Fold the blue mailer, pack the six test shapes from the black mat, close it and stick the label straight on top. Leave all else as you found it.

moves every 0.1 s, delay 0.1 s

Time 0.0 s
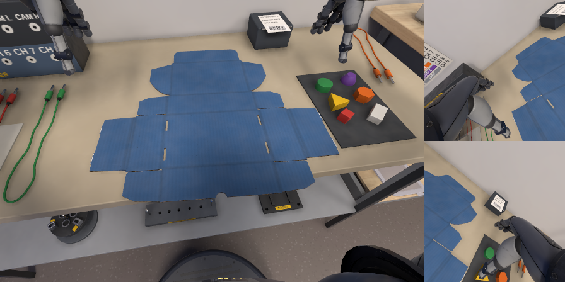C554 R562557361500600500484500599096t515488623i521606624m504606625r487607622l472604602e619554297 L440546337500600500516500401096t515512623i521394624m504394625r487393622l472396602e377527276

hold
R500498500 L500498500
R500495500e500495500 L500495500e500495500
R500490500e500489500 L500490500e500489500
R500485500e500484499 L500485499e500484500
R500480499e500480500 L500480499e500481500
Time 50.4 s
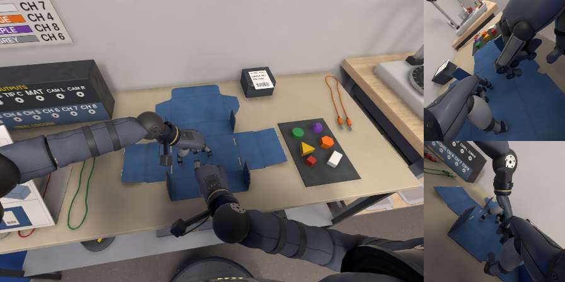C554 R495643316490595530471468590029t516517607i516577608m506544574r490540566l479539559e585624265 L484649344500600501405500469058t515503624i515403625m506456574r490460566l478461560e398581294

R508506500 Lt501497501
hold
hold
Li500503501
hold
R496504501497500499500
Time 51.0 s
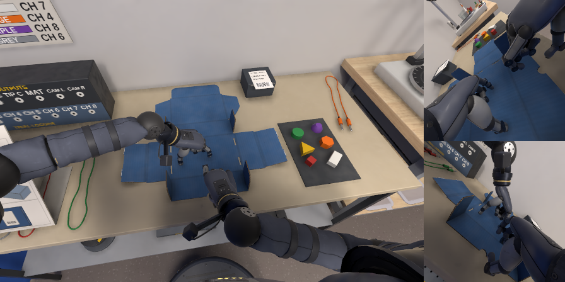C554 R497644315490595530471469590029t516517607i516577608m506544574r490540566l479539559e588623264 L484649343500600501405500469058t515503624i515403625m506456574r490460566l478461560e398581294

R487510501493500498500 Lt502496501
R480513502491500497500
R478514501490500496500e473507511
R483514501490500496500e478505511
R492514503489500497500 Lt502496501i501504500
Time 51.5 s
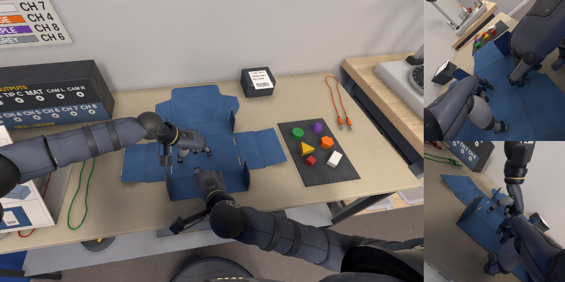C554 R489650315495599516470483594029t516517607i516577608m506544574r490540566l479539559e576626268 L484649343500600501405500469058t515503624i515404625m506456574r490460566l478461560e398581294

R498511506491500498500
R500505508
R499501508 Li501504501
R498501508t499500500 Lt502495501
R498501507501500500500
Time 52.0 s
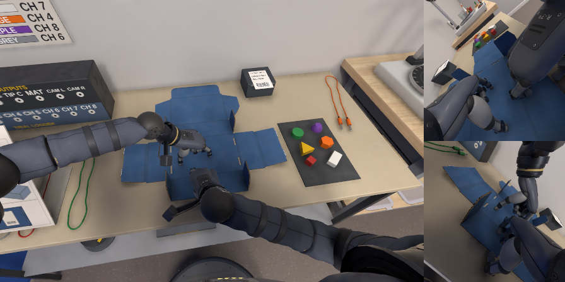C554 R488653317498600507469493595029t516516607i516577608m506544574r490540566l479539559e573626271 L484649343500600500405500469058t515503624i515404625m506456574r490460566l478461560e398581294

R499500506503500501500
R500498505507500502500
R500494504512500503500t500503499 Lt503495500
R500490504515500505500t499503498 Li502505501
R500487504516500506500t499504498
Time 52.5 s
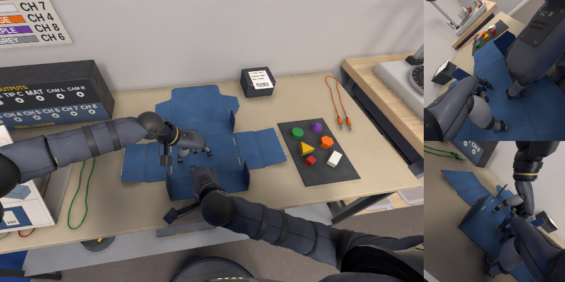C554 R488651318494598519469480593032t516514608i516577608m506544574r490540566l479539559e576626268 L484649344500600501405500469058t514503624i515403625m506456574r490460566l478461560e398581294

R499486505515500505500t499505497 Lt504495501i502505502
R499484506512500504500e506498499
R499483510508500503500t498506497 Li502506502
R499485510503500501500t499500500 Li502505501
R499485511500500500500t500498501 Lt504494501
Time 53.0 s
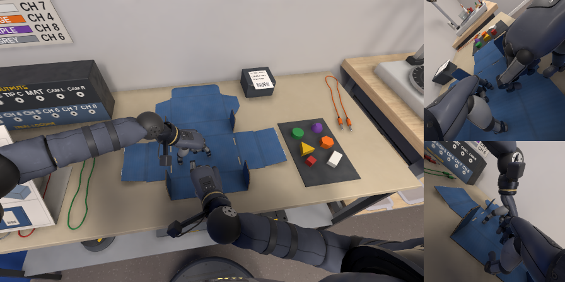C554 R488643321487591538471459587026t516519606i516577608m506544574r490540566l479539559e579626267 L484649344500600501405501469057t515503624i515404626m506456574r490460566l478461560e398581293

R498486512497500499500
R499490503496500499500 Li501505500
R502496485495500498500
R512506477495500498500t500499500
R528519482496500499500e531492486
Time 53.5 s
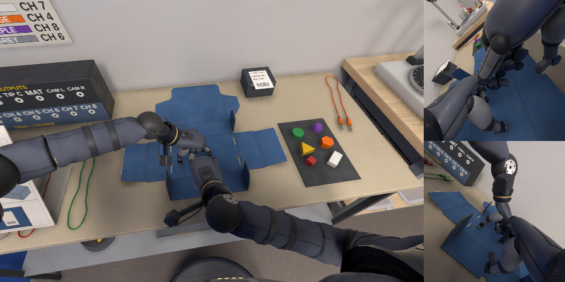C554 R488638319489594533471466589028t516517607i516577608m506544574r490540566l479539559e578626267 L484649344500600501405500469058t515503624i515404625m506456574r490460566l478461560e398581293

R529520491497500499500e534489490
R515511498 Lt505494502i501506501
R503503501
hold
Lt505493501
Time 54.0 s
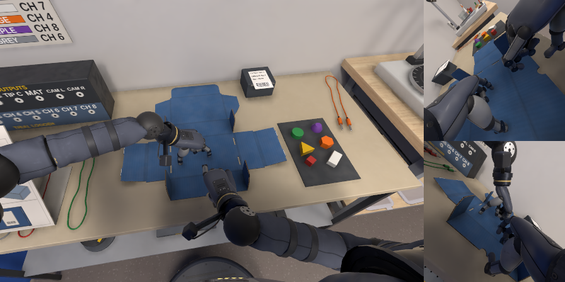C554 R497644315490595530470469590029t516516607i516577608m506544574r490540566l479539559e587623264 L484649344500600501405500469057t514503625i515404625m506456574r490460566l478461560e398581294

R495504501498500499500
R487510501494500498500
R481513502491501497500
R480514501490501497500
R484514502489500497500
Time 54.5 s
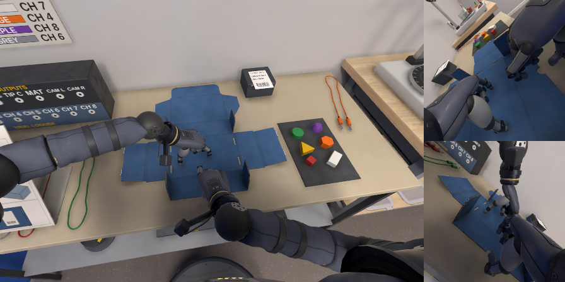C554 R491648315494598520470479593029t516516607i516577608m506544574r490540566l479539559e578626267 L484649344500600501405500469057t515503625i515404625m506456574r490460566l478461560e398581294

R493514504489500496500 Lt505494501i500505502
R498510505492500497500
R499505506496500499500
R499502508 Lt506494501
R499501510e500498508
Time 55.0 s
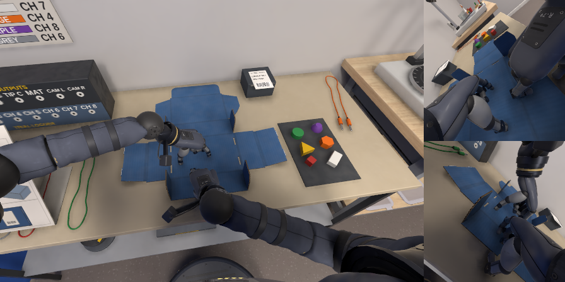C554 R488653317498600507470493595029t516516607i516577608m506544574r490540566l479539559e573627270 L484649344500600501405501469057t514502625i515404626m506456574r490460566l478461560e398581294

R499500508501500500500 Li501505500
R500500506503500501500
R500498505507500502500t500502499 Lt506495501
R500494504512500504500t500503499 Li501505500
R500490504515500505500t499504499 Lt507495501
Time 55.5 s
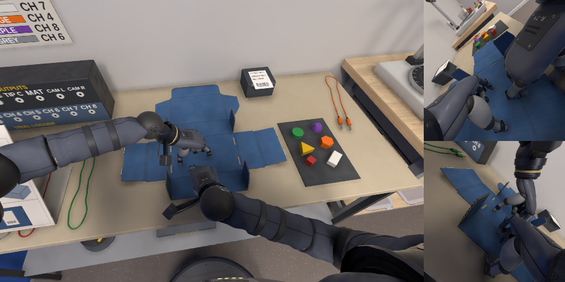C554 R488652319496599513470486594032t517514608i516577608m506544574r490540566l479539559e575626270 L484649344500600501405500469057t514502625i515404625m506456574r490460566l478461560e398581294

R500487504516500505500t499505498
R499486505515500505500t498506497
R499484507512500504500 Li501505501
R499483510508500503500t498507497
R498485510t500500499e499498509
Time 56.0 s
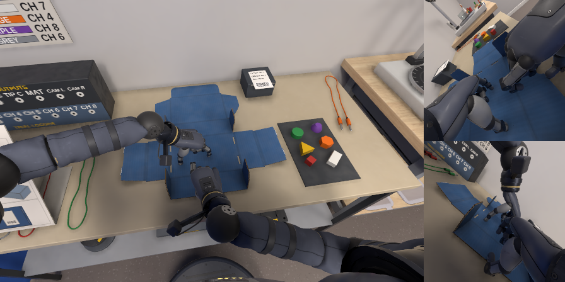C554 R488645321488592537472461588027t516519606i516577608m506544574r490540566l479539559e579626266 L484649344500600501405500469057t516503625i515405625m506456574r490460566l478461560e398581294

R498485511500500500500t501498501
R498486512497500499500t501497501 Li501504502
R499490503496500499500
R502496484496500499500 Li501503501
R513506476496500498500 Lt505495501
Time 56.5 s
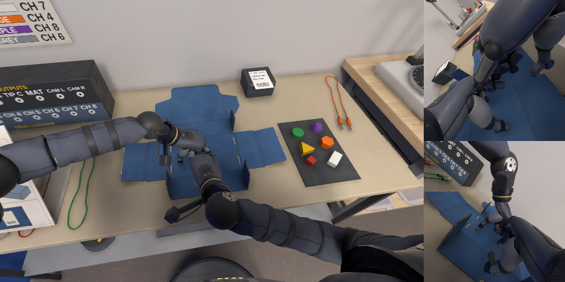C554 R487638323489593535471463589029t516517607i516577608m506544574r490540566l479539559e577626269 L484649344500600501405501469057t516503625i515405626m506456574r490460566l478461560e398581293

R528518482495500498500e531492486 Lt504495500
R529520492e533489491
R515511499498500500500 Lt504496500
hold
R499500501 Lt504495501i501502500
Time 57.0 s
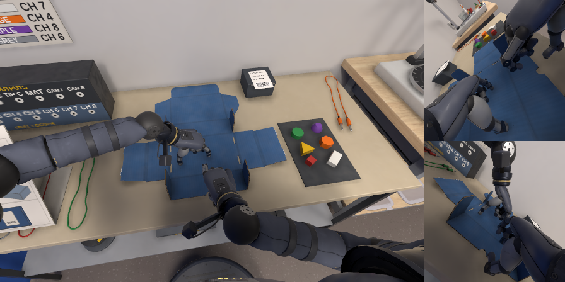C554 R497644316490595529471469590029t516517607i516577608m506544574r490540566l479539559e587623265 L484649344501600501405501469057t516503624i515405626m506456574r490460566l478461560e398581293

hold
R496504501498500499500
R487510501494500498500 Li501502501
R480513501491500497500
R479514501490500496500 Lt504495501
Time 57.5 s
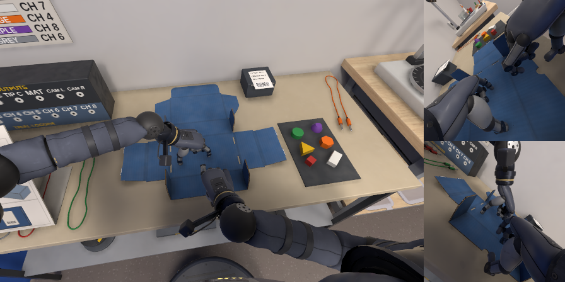C554 R493647316492597524470475592029t516517607i516577608m506544574r490540566l479539559e581625266 L484649344500600501405501469057t516503624i515405625m506456574r490460566l478461560e398581293

R484515502490500497500 Lt503495502
R492516503489500497500
R498512504491500497500
R500506503 Li501501500
Lt503495500
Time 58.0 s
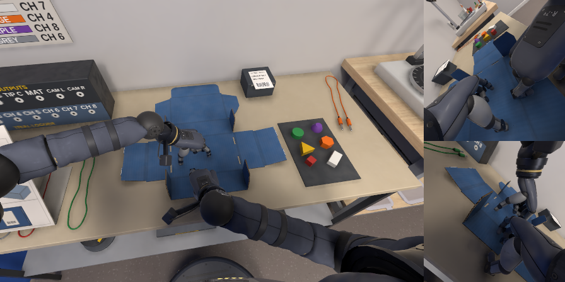C554 R488654316498600507469493595029t516517607i516577608m506544574r490540566l479539559e573627270 L484649344500600501405500469056t515502625i515405626m506456574r490460566l478461560e398581294

hold
Lt503496500
R500502503
R500502505502500501500
R500502508
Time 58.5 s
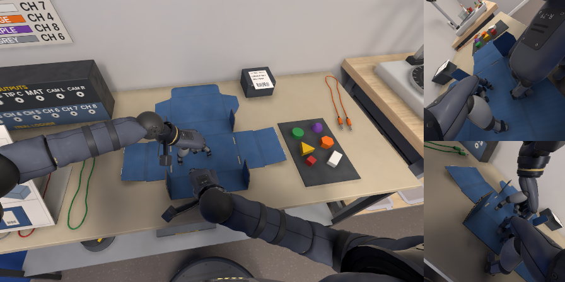C554 R488653316498600507469493595029t516517607i516577608m506544574r490540566l479539559e573627270 L484649344500600501405500469057t515502624i515404625m506456574r490460566l478461560e398581294

R500502508502500500500t499499500
R500502507503500501500
R500501505505500501500 Li501501501
R501502504504500501500 Lt503496501
hold
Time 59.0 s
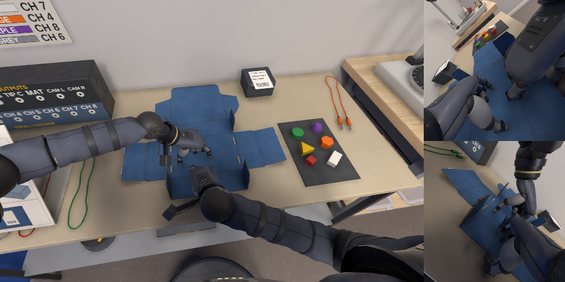C554 R487653319496599512469487594031t516515607i516577608m506544574r490540566l479539559e574627270 L484649344500600501405500469056t515502624i515404626m506456574r490460566l478461560e398581294

Lt503497501
Rt499502500
Li502500500
R500502504502500501500t499503499
R500500504505500501500e505498499 Li502500499
R500498504507500502500e506498499 Lt503498500
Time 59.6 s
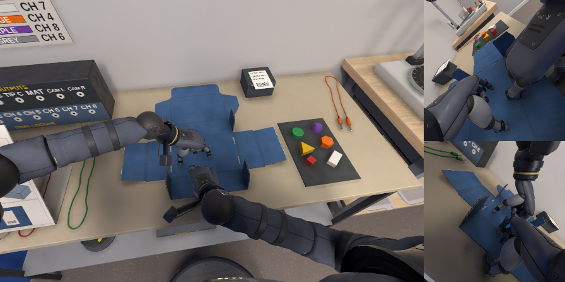C554 R487653319495599515469484594031t516515607i516577608m506544574r490540566l479539559e574626269 L484649344500600501405500469056t515502625i515404626m506456574r490460566l478461560e398581294

R500495504506500502500
R500491505508501503500t499504499
R500488505512501504500t499504498
R500486505514500504500
R500484507512500504500t499506497 Li501501501
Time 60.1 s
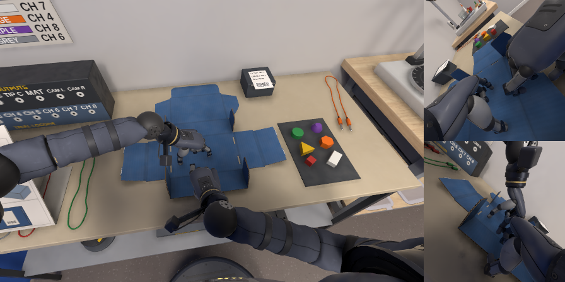C554 R487648319490594531471467590031t517514608i516577608m506544574r490540566l479539559e578626266 L484649344500600501405500469057t515502624i515404625m506456574r490460566l478461560e398581294

R499486508509500503500t498506497
R499494505t499503498 Lt504497501
R500499501t500498501 Li501501501
Rt501497501
Rt501497501
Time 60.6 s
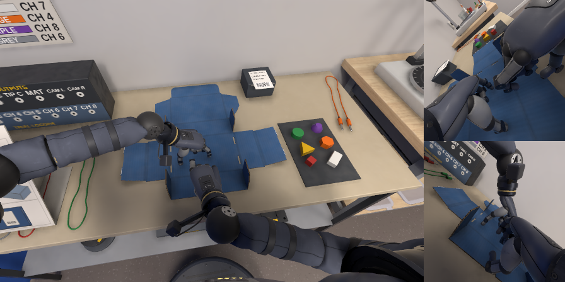C554 R487644321488591539472459587027t516518606i516577608m506544574r490540566l479539559e579626266 L484649344500600501405500469057t515502624i515404626m506456574r490460566l478461560e398581294

R504497502497498500500
R511490504492494500500
R515485505489492500500
R517483505487491499500
R517483505487491499500e521481525
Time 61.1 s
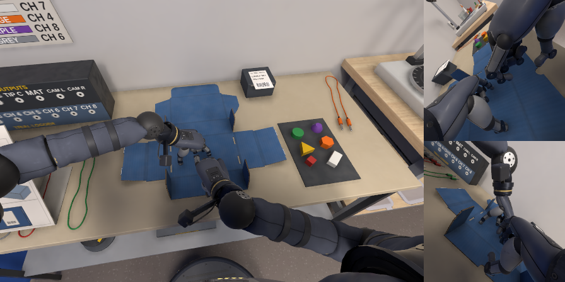C554 R493638321485596524462472588029t516517607i516577608m506544574r490540566l479539559e586621272 L484649344500600501405500469057t515503624i515404626m506456574r490460566l478461560e398581293

R516483505487491499500e521480525
R516484504487491499500e519479522 Li500501500
R516484504487491499500e519479520
R512488503490494500500e514483515
R505494502495497500500 Li500501500
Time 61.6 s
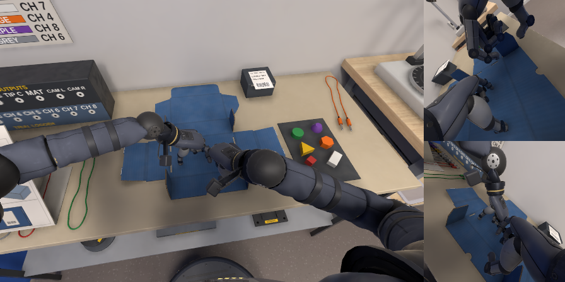C554 R501630322485599500449492586029t516517607i516577608m506544574r490540566l479539559e596610284 L484649344500600501405500469057t515503624i515404626m506456574r490460566l478461560e398581293

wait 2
Li500501500
Rt500499501i500501502
Rt501495508i499507510
Rt502487515i498517516
Rt498477516i499522514 Lt504497501
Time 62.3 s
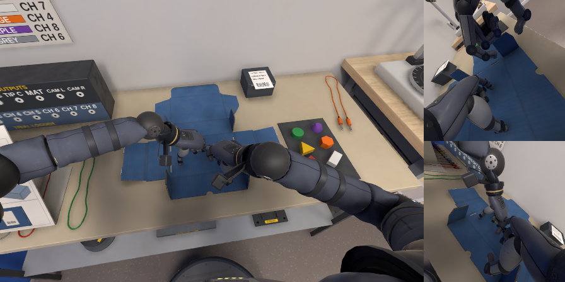C554 R502629322485599499448493585038t517512614i515586618m506544574r490540566l479539559e596610284 L484649343500600501405500469057t515503624i515404625m506456574r490460566l478461560e398581294

Rt498477509i500517507
Rt499485502i501508501
Rt500493498i501504499 Li501500500
hold
Rt499498499 Lt505497500
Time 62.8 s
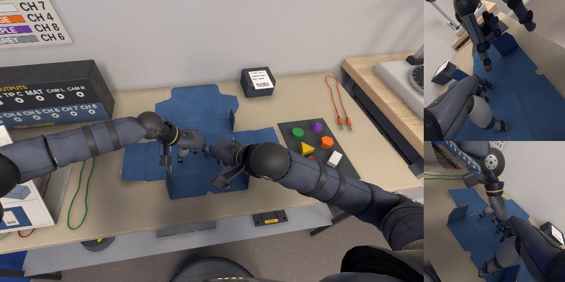C554 R502629322485599499448493585070t516489623i515604624m506544574r490540566l479539559e596610284 L484649344500600501405500469057t515503625i515404625m506456574r490460566l478461560e398581294

Rt499499500
hold
hold
hold
R506498502501493499500t500504501i500496501 Lt504497501
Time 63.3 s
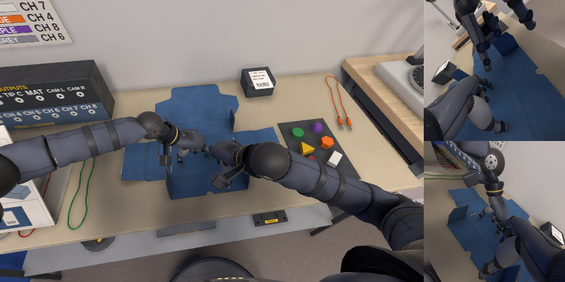C554 R502629322485599499448493585071t515488623i515604624m506544574r490540566l479539559e596610284 L484649344500600501405500469057t515503624i515404625m506456574r490460566l478461560e398581294

R511495503501485498500t500511501i500488501 Li500501500
R513494503501483497500t500511501i500488501
R513495503501483497500t500513500i500492499 Li500501501
R513495503501482497500t500512500i500492499 Li500501501
R513495503502482497500t500513500i500489500 Lt504496501
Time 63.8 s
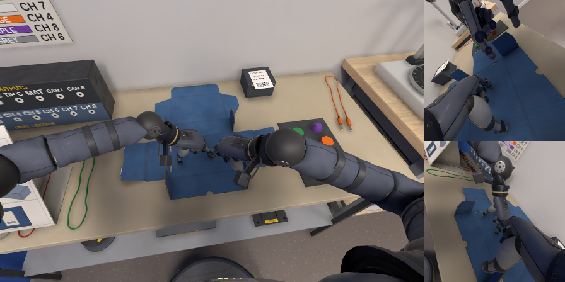C554 R509626323491600498424495565048t515504624i515589625m506544574r490540566l479539559e607599287 L484649344500600501405500469057t515503624i515404626m506456574r490460566l478461560e398581294

R513495503502483497500t500513500i500487500
R512495503501483497500t500512500i500488500
R512494504501483497500t500510500i500488500
R513495503501483497500t500509500i500490500 Lt505496501
R512497502502483497500t500508500i500495500
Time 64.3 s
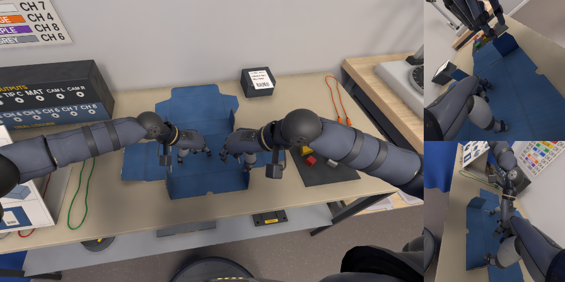C554 R516623324497600499407498537022t515521624i515571626m506544574r490540566l479539559e613589289 L484649343500600501405500469057t515503624i515404626m506456574r490460566l478461560e398581294

R511498501504483497500t500501499i500496499
R511500500505484498500t501514496i502483495m500500498r500500498l500500499
R510503499506484499500t500501500i500498500m500499500r500500499l500499500
R510505498507484499500t501515496i501487496m500500499r500500498l500500499
R509505497508485499500t500496502i499509503m500500501r500500501l500500501
